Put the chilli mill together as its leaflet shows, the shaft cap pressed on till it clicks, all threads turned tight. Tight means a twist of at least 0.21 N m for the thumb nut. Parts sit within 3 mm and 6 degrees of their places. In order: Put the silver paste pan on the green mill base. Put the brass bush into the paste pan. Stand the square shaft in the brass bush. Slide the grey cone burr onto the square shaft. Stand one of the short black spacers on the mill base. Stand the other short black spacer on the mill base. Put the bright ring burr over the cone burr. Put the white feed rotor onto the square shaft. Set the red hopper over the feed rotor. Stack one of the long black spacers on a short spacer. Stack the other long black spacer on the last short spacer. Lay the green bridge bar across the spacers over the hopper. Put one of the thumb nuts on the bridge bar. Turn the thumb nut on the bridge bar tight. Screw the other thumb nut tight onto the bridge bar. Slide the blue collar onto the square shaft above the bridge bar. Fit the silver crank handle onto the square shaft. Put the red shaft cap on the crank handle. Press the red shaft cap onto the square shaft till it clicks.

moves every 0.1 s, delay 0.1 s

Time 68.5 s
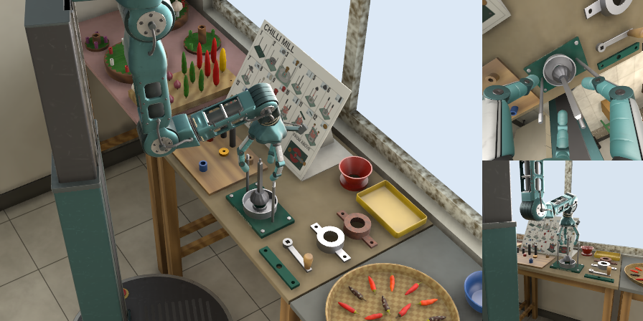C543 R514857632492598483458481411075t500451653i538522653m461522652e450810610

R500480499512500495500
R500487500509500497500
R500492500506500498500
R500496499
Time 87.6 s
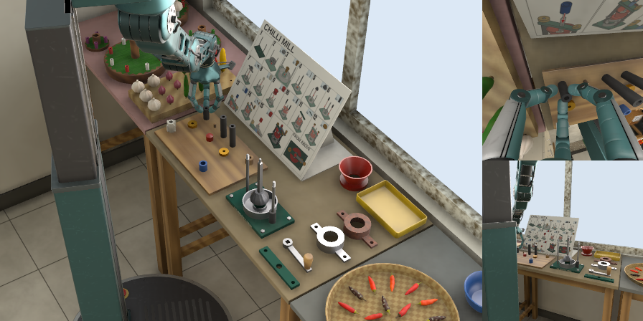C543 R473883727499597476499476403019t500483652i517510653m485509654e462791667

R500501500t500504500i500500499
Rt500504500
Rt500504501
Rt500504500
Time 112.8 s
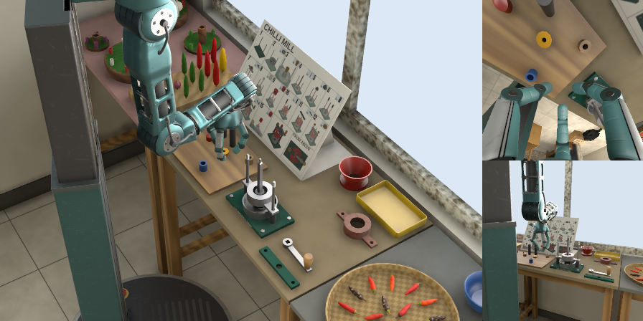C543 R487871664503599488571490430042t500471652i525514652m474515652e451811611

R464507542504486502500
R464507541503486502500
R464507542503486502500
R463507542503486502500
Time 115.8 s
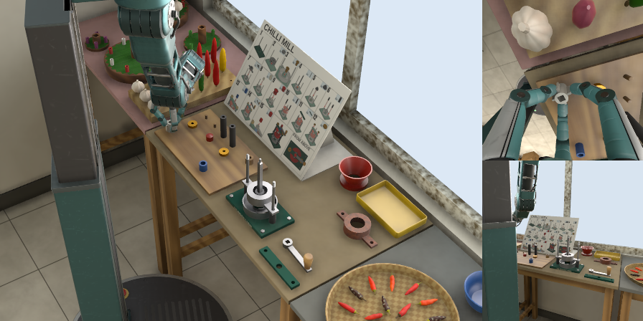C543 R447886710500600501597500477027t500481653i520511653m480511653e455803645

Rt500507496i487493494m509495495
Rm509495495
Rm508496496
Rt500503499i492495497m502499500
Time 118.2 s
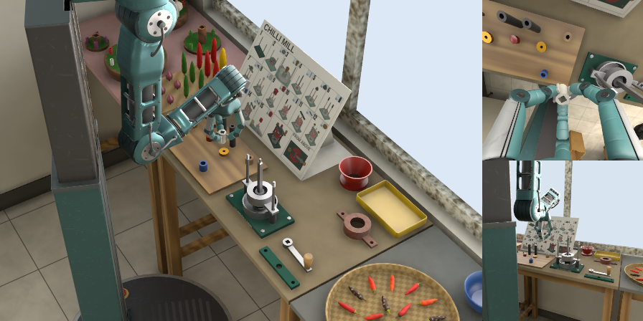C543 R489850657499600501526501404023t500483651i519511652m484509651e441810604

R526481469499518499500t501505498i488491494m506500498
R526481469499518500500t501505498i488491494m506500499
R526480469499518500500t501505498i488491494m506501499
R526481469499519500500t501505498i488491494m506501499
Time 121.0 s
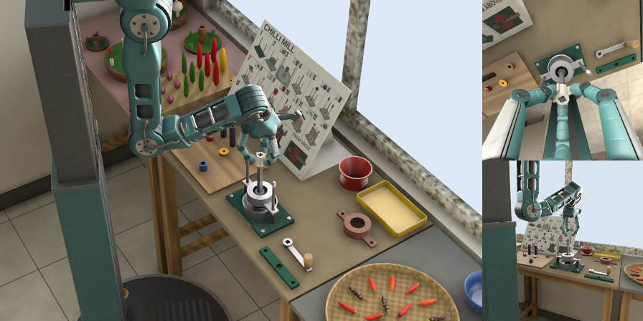C543 R513845628502600499466500406023t500482652i519511652m483510651e444810610

Ri491492495m503502500
Ri491492495m503502500
R500501500500499500500i491492495m503502499
R500504500500494499500i491492495m503502499
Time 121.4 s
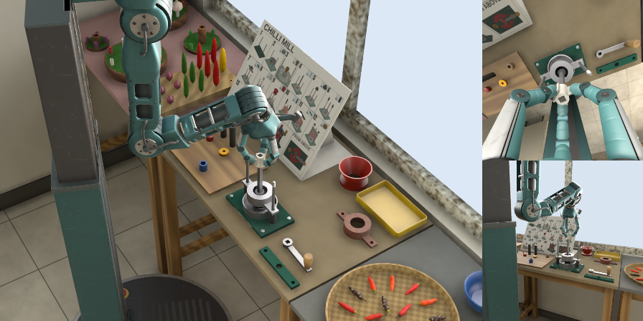C543 R512845628502600499466500406024t500482652i519511652m483510651e444810610

R500508500501489499500i491492495m503502499
R500511500501485499500i491492496m503502500
R500513500501483499500i491492496m503502500
R500515500500482500500i491492496m503502500
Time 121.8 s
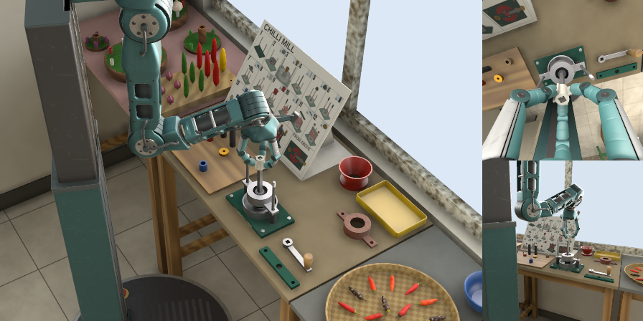C543 R513848628503600500480501402023t500482652i519511652m483510651e444810610

R500517500500483500500i490492495m503502500
R501526500500488500500i490492495m503502500
R501534500500494500500i490492495m504502499
R500534501i490492495m504502499
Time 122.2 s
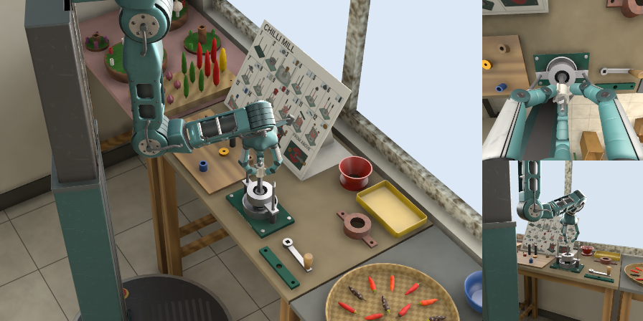C543 R513856628504600501503501400024t500482652i519511652m483510651e446811610

R500529501500499500500i490492495m504502499
R501520501i491492495m503502499
R501512500t500502499i493494497m502502500
R500505500t500501500i498498499m501501500
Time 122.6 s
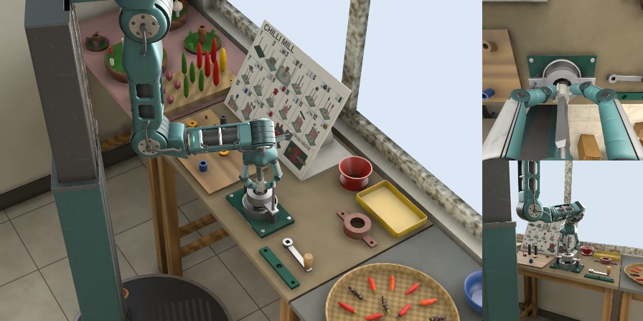C543 R513868628503600501505501400023t500482652i519511652m483510651e446811610

Rt500499500i501500500
Ri501501500m499501500
Rt500498500i501501500m498501500
Rt500497500i501501500m497502500
Rt500491500i505503499m494504500
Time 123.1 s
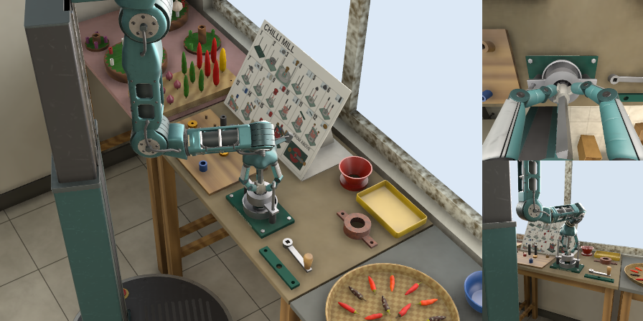C543 R513869628503600501505501400027t500481652i522512653m482510651e446811610

Rt500490500i505503500m492504501
Rt500493500i503502500m495503501
hold
hold
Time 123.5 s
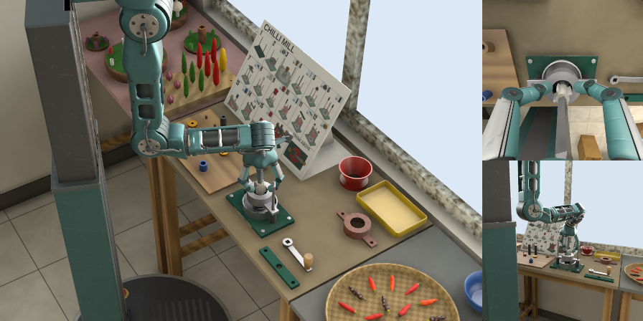C543 R513869628503600501505501400042t500471652i526515652m475515652e446811610

hold
R501481500501502500500t500504500i496498500m504498500
R501462500503504499500
R501450500504506498500i496498500m504498500
R501447500505508499500t500500501i499499500m501499500
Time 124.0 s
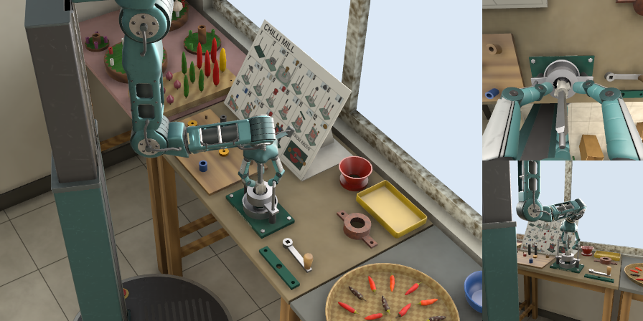C543 R513862629504600503502503400037t500474652i524514652m477513652e445811610

R504445501506509499500t500503499i495497498m505497498
R509450502507510498500t500501500i498499500m501499500
R521473506508512498500t500502499i498499499m502499499
R533499510509514498500t500504499i495497498m505497498
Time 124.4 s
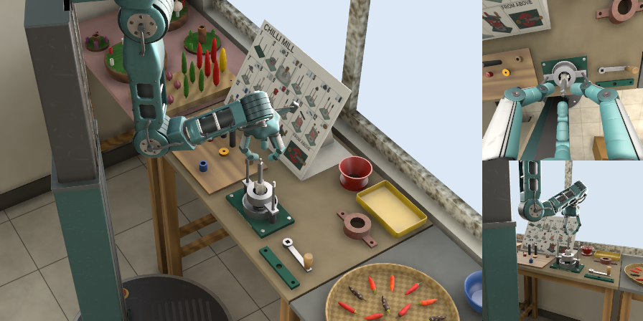C543 R515840629508599510490511401029t500476652i520511651m481511651e448811610

R540518513510515497500t500499500i500500501m500500501
R542528514510514496500t500502499i497498499m503498499
R543532514510514496500t500499501i503502502m497502502
R543533513510515496500t500502500i498499499m502499499
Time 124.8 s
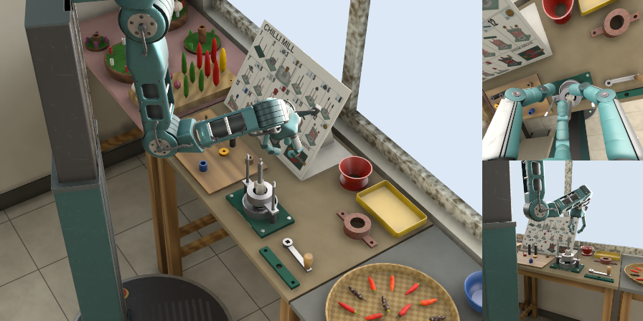C543 R531844634515597522471525408027t500477651i518510652m482510651e454811610

R544533513510515496500t500504499i495497498m505497498
R544533513509515496500t500499501i502501501m498501501
R544532514509515495500
R543532514510515495500
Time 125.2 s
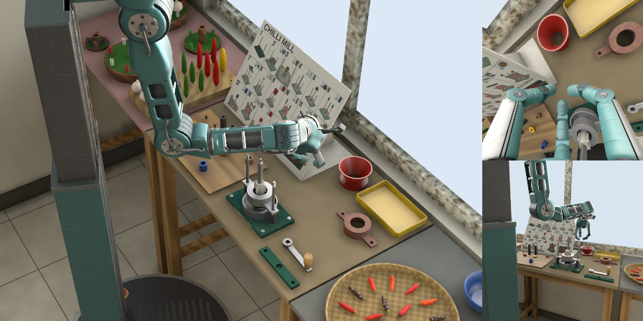C543 R549857640524592531454539420021t500480651i516509651m485509650e461810610

R540533513509514496500
R536532511508513496500
R524529507506510497500
R512524503503507498500
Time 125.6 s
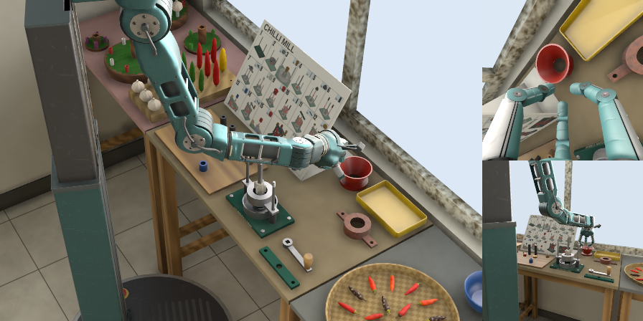C543 R566870646535586537442551437029t500477653i520512653m480511652e474807611

R504514501
R501505500
hold
hold
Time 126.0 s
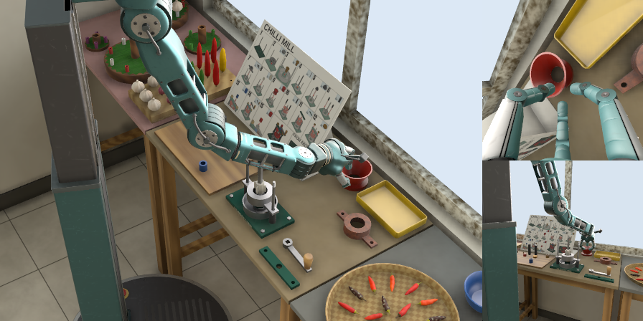C543 R570877647539584537439554442030t500477653i520512653m480511653e479806612

R503508503
R506515506501500500500t500503500i497498500m503499500
R506515507t500505500i495497500m504497500
R505510505t500505500
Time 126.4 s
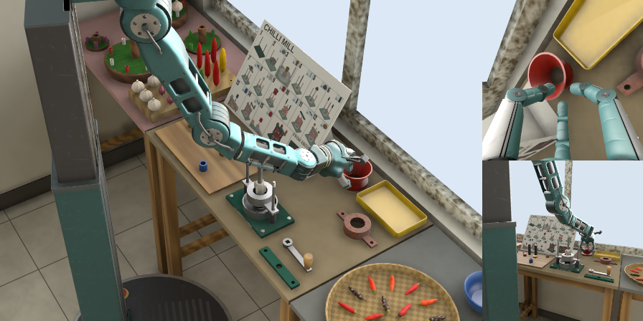C543 R571880648539584538439554442029t500477653i520511653m480511653e483804612

R502505502t500505500i495497500m505497500
Rt500505500i495497500m505497500
Rt500505500i495497500m505497500
Rt500505500i495497500m505497500
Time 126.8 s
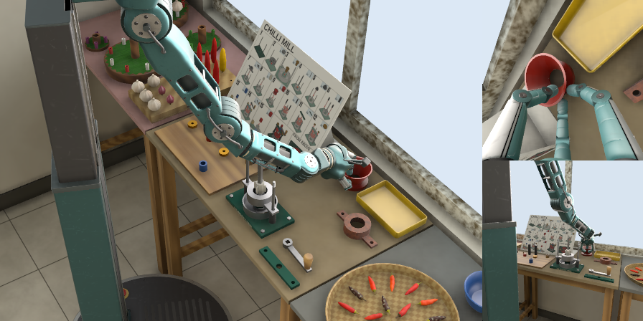C543 R572883649539584538439555442016t500484653i514508653m486508653e488802613

Rt500505500i495497500m505497500
Rt500505500i495497500m505497500
Rt500501499i498499499m502499499
Rt500509495i489493493m511494493
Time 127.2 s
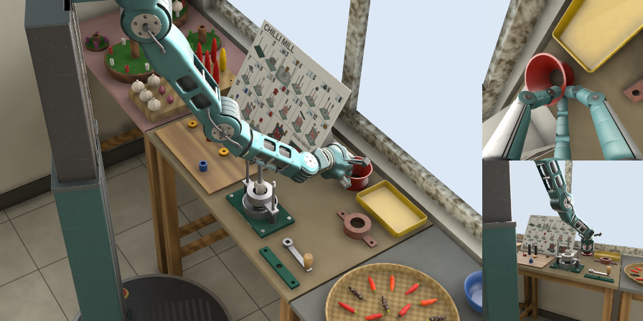C543 R572883649539584538439555442005t500488654i509505654m491505654e488802613

Rt500517490i480488485m520488485
Rt500522486i476486480m524486480
Rt500521487i477487481
Rt500522487i477487481m523487482
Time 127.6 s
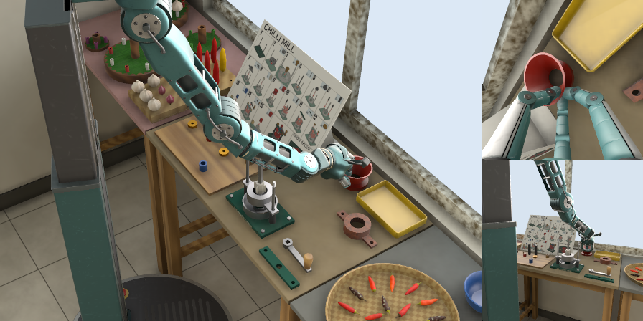C543 R572883649539584538439555442000t500489652i506503651m494503651e488802613

Ri477487482
hold
hold
R500499500t500521487
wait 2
R498485499
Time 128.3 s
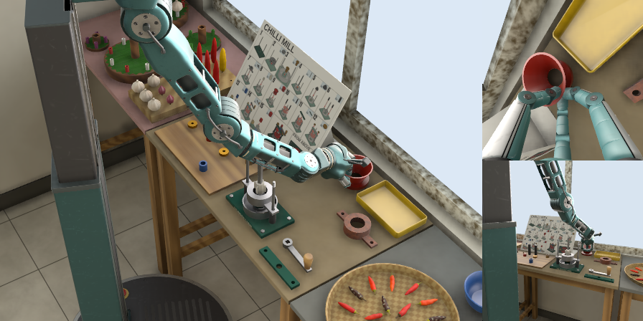C543 R572883649539584538439555442000t500489652i506503651m494503651e488802613

R496471499
R490462496500499499500
R482458492
R475456487500499500500
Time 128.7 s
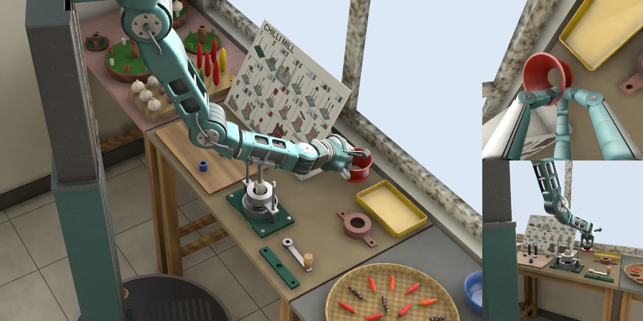C543 R570873649539584538440554442000t500489652i506503651m494503650e477806612

R469457485500498501500
R464460483
R460464481500497500500
R458467480500497500500
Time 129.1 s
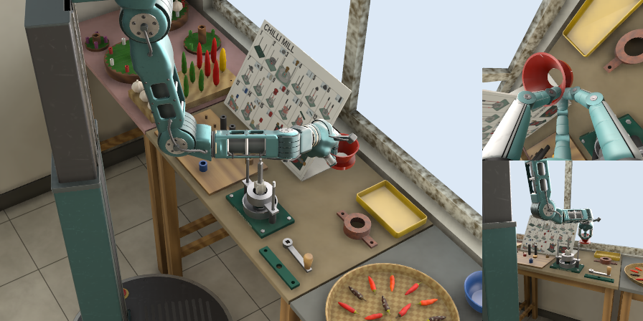C543 R558856642538584538440554440000t500489652i506503651m494503650e459810610

R457469480500497500500
R456471480500497500500
R455472479500496500500
R455473479500496501500
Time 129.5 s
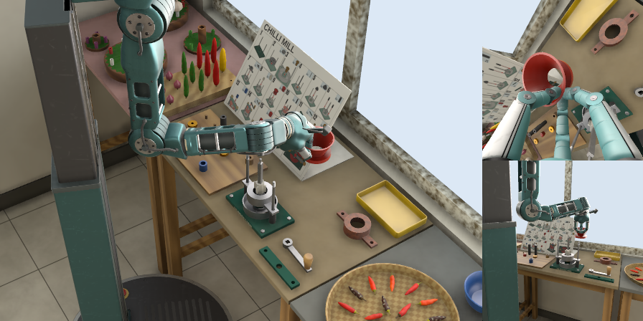C543 R539843634536585539443553438000t500489652i506503651m494503650e443810611

R455474479500496501500
R454477478500494501500
R452482477499492501500
R458493480499491501500
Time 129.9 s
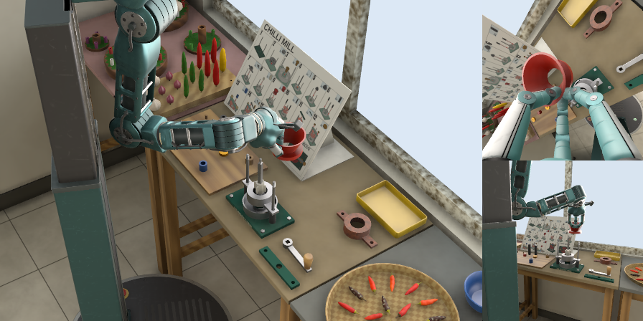C543 R517831623532585541447552433000t500489652i506503651m494503650e433808621

R473511487499491501500
R488525494499492501500
R497532498
R499535499500498500500
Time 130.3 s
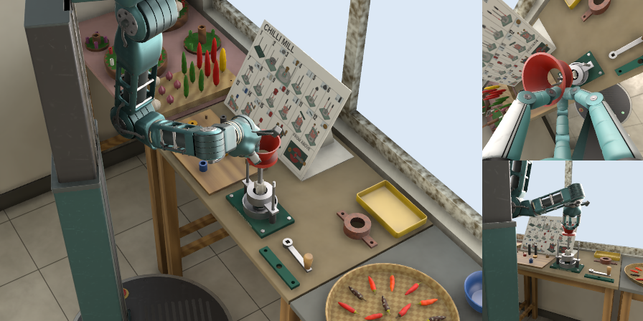C543 R507835619527587542453550427000t500489652i506503651m494503650e434808624

R500535500
R500532500
R500526500
R500518500
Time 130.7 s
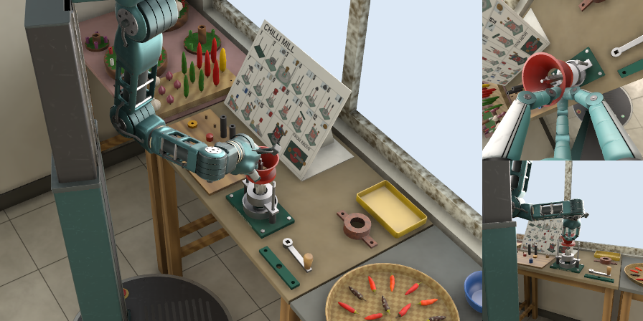C543 R506851619526586543454550427000t500489652i506503651m494503650e434808625

hold
hold
R500499500
hold
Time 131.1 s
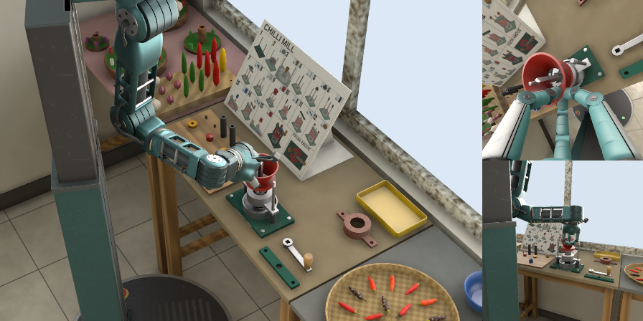C543 R507854619526587542454550427000t500489652i506503651m494503650e434808625

R500501500
R500505500
R500508499
R500511499
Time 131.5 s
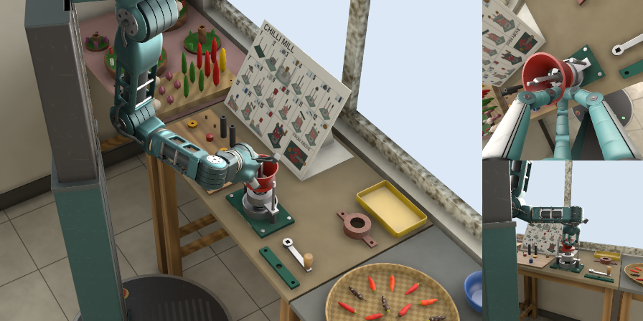C543 R506856619526587543454550427000t500489652i506503651m494503650e434808625

R500512500
R500512500
R500510500
hold
